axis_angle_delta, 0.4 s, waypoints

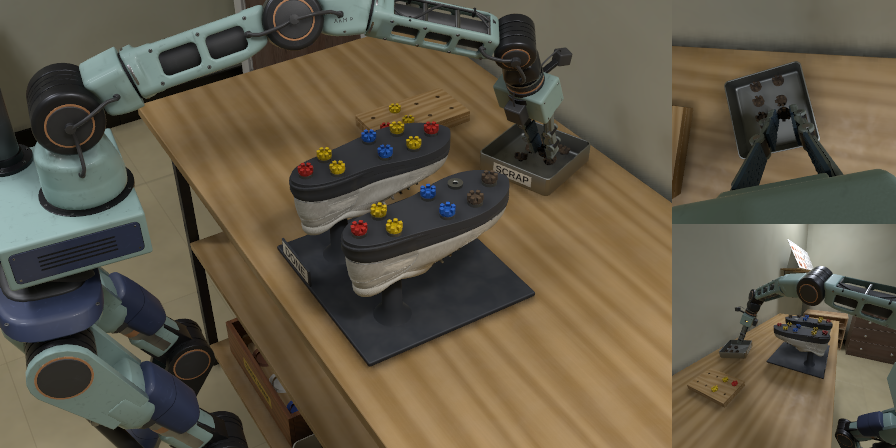R 816 -78 67, 38 20 -91, 46 -89 0, 22. Base. Camera -14 -1314 1044, 26 74 -62, 93 -37 -6

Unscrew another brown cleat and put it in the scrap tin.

position: 0.0 0.1 -3.2; gripper: 3.2
base: 0.0 0.0 0.0
